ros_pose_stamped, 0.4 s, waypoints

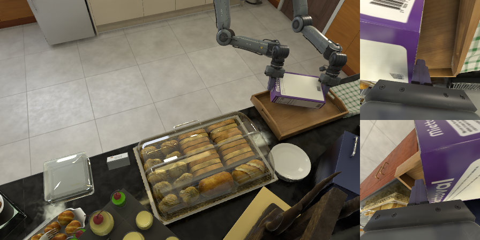R 603 -107 102, 40 -22 -89, 38 92 -6, 0. L 721 182 81, 39 -22 -89, 38 92 -6, 0. Base. Camera 1404 -907 1175, -55 18 -82, 28 96 2
right_pose: {position: {x: 0.6031, y: -0.1072, z: 0.1024}, orientation: {x: 0.184, y: 0.955, z: -0.073, w: 0.223}}
right_gripper: {position: 0.0000}
left_pose: {position: {x: 0.7208, y: 0.1817, z: 0.0814}, orientation: {x: 0.183, y: 0.956, z: -0.071, w: 0.219}}
left_gripper: {position: 0.0000}
base: {forward: 0.0000, left: 0.0000, turn_left: 0.000}

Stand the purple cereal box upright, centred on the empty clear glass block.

right_pose: {position: {x: 0.5402, y: -0.0942, z: 0.1015}, orientation: {x: 0.287, y: 0.932, z: -0.116, w: 0.191}}
left_pose: {position: {x: 0.7178, y: 0.1549, z: 0.0678}, orientation: {x: 0.286, y: 0.932, z: -0.115, w: 0.189}}
left_gripper: {position: 0.0002}
base: {forward: -0.0002, left: 0.0004, turn_left: 0.000}
